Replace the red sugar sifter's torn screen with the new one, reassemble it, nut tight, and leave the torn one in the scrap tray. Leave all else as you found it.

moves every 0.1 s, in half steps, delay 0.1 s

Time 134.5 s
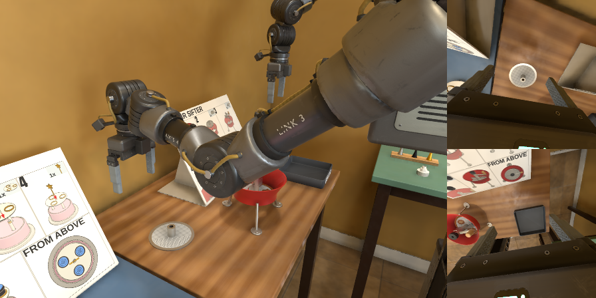C522 R551559523500600500546500589110e602455529 L447592422500600500546500589110e505555372

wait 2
R503498503
R506496506500502500500
R511494510502504501500
R516490514501506503500
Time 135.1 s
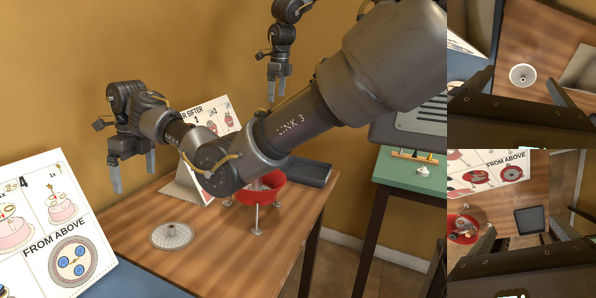C522 R552559524500600500547500588110e603455529 L447592422500600500546500589110e505554372

R521488520501508503500e530490500
R526486524501510503500e530488498
R530486523501510503500e538492500
R532486524501512503500e546494501
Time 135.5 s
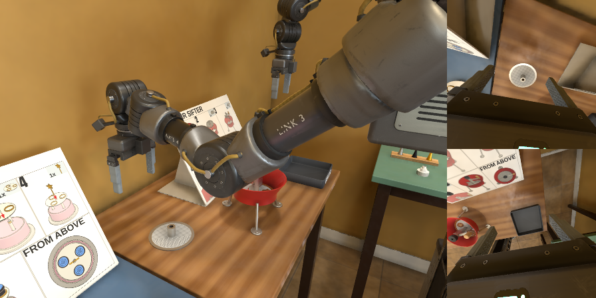C522 R557556528498600501552500585110e609453529 L447592422500600500546500589110e505555372

R536486525501514503500e549496500
R540486524501514504500e555500500
R543488521498514506500e562500498
R545492518498516506500e562508498
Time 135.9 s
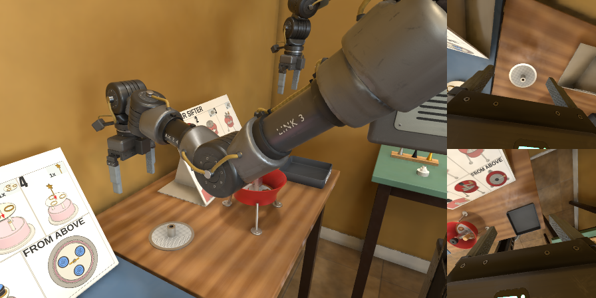C522 R564553533495600502560502580110e620453529 L447592422500600500546500589110e505554372

R544496513496516505500e564514499
R544502509494516506500e564520499
R541506504493514508500e566526498
R537512496491514507500e566534498
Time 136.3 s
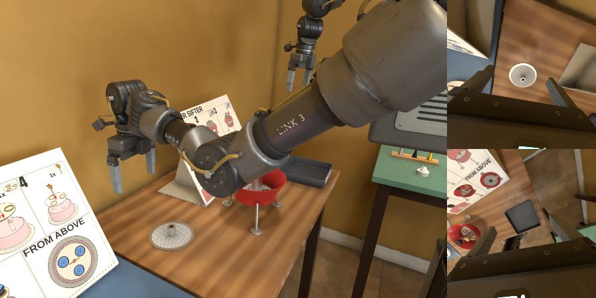C522 R574553536490600499569508572110e634456529 L447592422500600500546500589110e505554372

R532516488489514509500e560540498
R524520479486512510500e554546497
R514526471485508512500
R504530463483506511500
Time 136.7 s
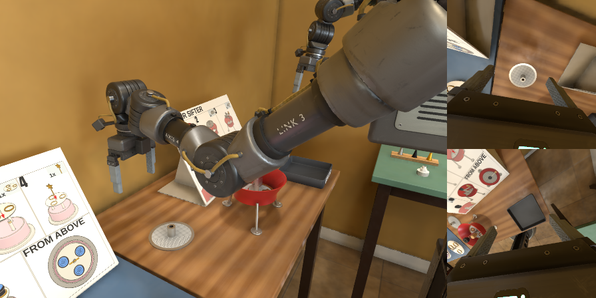C522 R580557533482598491574519564110e647464528 L448592422500600500546500589110e505554372

R495530458482504511500e529564502
R485530451481502512500e523574502
R473530442481498512500e515580505
R463528436481494512500e497582508
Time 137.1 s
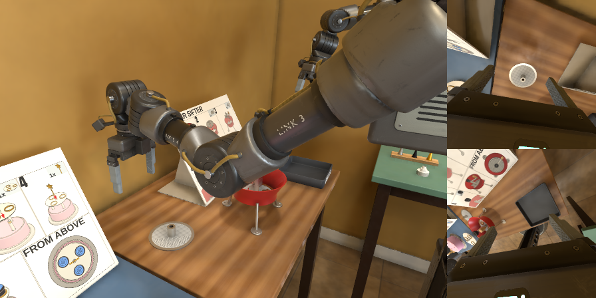C522 R578563523473594478573535559110e655478528 L447592422500600500546500589110e505555372

R453524429481490512500
R445516426483486513500e473574512
R440510422483484513500e463568510
R437504419485480512500e449560512
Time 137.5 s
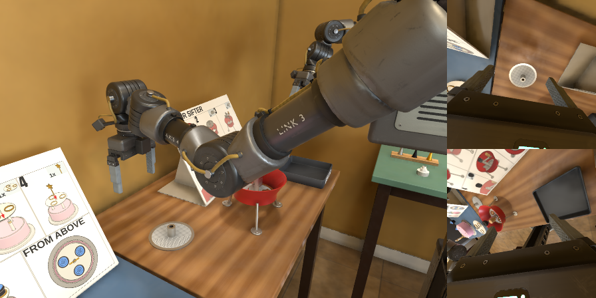C522 R568568508467587464564549559110e652495530 L447592422500600500546500589110e505554372

R438500415488476511500e440550513
R438492417490474511500e430540514
R441486420492472510500e421530513
R445480422495470509500e416522511
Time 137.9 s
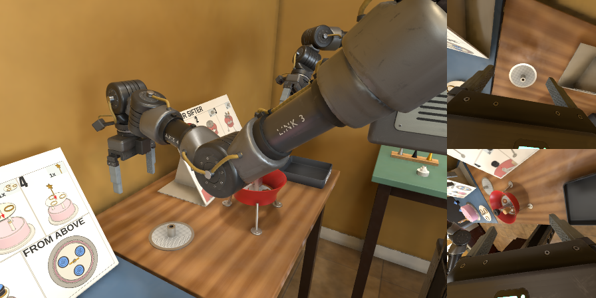C522 R554567490468581451549559564110e640506533 L447592422500600500546500589110e505555372

R450478425499468508500e412508510
R457476430504468508500e408494508
R463476436506468506500e407482506
R470476445509468503500e410472503
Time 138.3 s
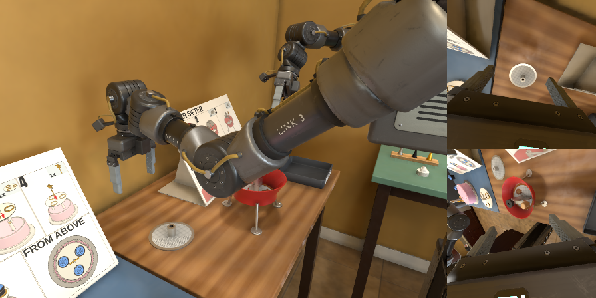C522 R544563475476580445529560574110e620509535 L447592422500600500546500589110e505554372

R477476452512470502500e411460499
R480476459516470503500e419454495
R485478469518472502500e420450492
R491480478521474501500e428444488
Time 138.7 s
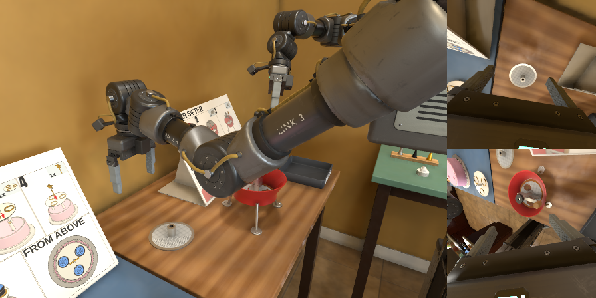C522 R539558465486585449510553584110e602501535 L447592422500600500546500589110e505554372

R493480485521476501500e434434488
R494480494522478499500e441428482
R496480501523480500500e448430480
R498482506525482500500e452432475
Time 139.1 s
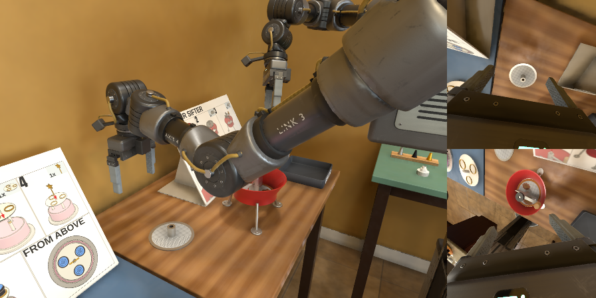C522 R537554463494592461495539592110e588487532 L447592422500600500546500589110e505554372

R499482510523484500500e459432473
R501482515522486499500e469436474
R500482517522488499500e473438474
R500482519522490499500e477442475
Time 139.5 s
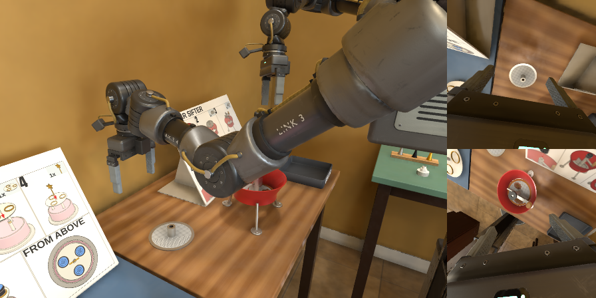C522 R537550466498597477484522596110e579473527 L447592422500600500546500589110e505554372

R500482519520492498500e479446474
R502484520517494500500e487452476
R502484520517496500500e488458479
R500486517515496499500e489466482
